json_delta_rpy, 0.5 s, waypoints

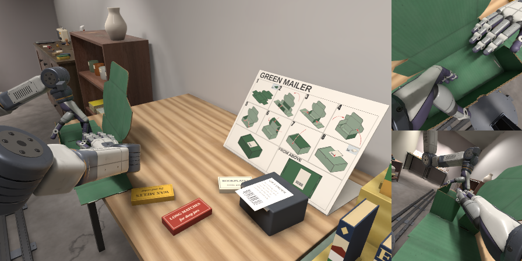R 413 -142 825, -13 54 -83, 14 84 52, 29, tips 57 103 75, 27 143 97, 4 150 106, -18 145 97, -41 122 85. L 395 35 843, -51 -18 -84, -85 24 47, 89, tips 17 10 123, 20 -94 127, 4 -95 126, -12 -93 122, -28 -96 106. Base. Camera 209 -900 1293, 56 70 -44, 78 -63 0

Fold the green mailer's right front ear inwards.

{"right": {"position": {"x": -10.6, "y": 1.1, "z": -9.1}, "rotation": {"roll": 0.6, "pitch": 6.2, "yaw": 0.2}, "grip": 0.29, "thumb": {"thumb_x": -1.5, "thumb_y": 1.0, "thumb_z": 0.0}, "index": {"index_x": 0.3, "index_y": -0.4, "index_z": 0.4}, "middle": {"middle_x": 0.0, "middle_y": 2.9, "middle_z": -4.9}, "ring": {"ring_x": -0.3, "ring_y": 0.5, "ring_z": -0.6}, "little": {"little_x": 0.4, "little_y": 1.5, "little_z": -0.9}}, "left": {"position": {"x": -0.6, "y": -0.2, "z": -9.6}, "rotation": {"roll": -0.2, "pitch": 0.3, "yaw": 0.1}, "grip": 0.77, "thumb": {"thumb_x": -1.5, "thumb_y": -12.2, "thumb_z": 2.8}, "index": {"index_x": 0.1, "index_y": -4.3, "index_z": -1.2}, "middle": {"middle_x": 0.0, "middle_y": -2.9, "middle_z": 0.0}, "ring": {"ring_x": -1.1, "ring_y": -2.3, "ring_z": 0.5}, "little": {"little_x": 0.1, "little_y": -0.1, "little_z": 0.0}}}
